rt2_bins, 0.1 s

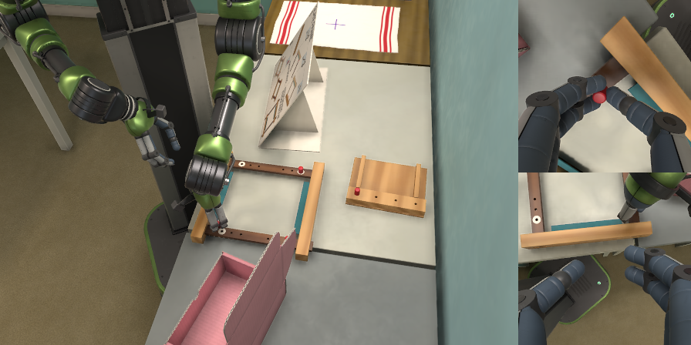R 236 -51 189, 34 36 -87, 82 -57 8, 40, tips 0 -29 145, 12 28 147, -12 28 146. L 373 4 51, 11 5 -99, -98 -13 -11, 1, tips 0 9 145, 12 -7 146, -12 -10 147. Base. Camera 1054 -60 1008, -63 17 -76, 34 94 -6

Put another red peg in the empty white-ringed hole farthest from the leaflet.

0 128 128 128 128 128 128 173 128 128 128 128 128 128 128 128 128 128 128 127 128 128 128 255 128 128 128 128 128 128 128 128 128 128 128 128
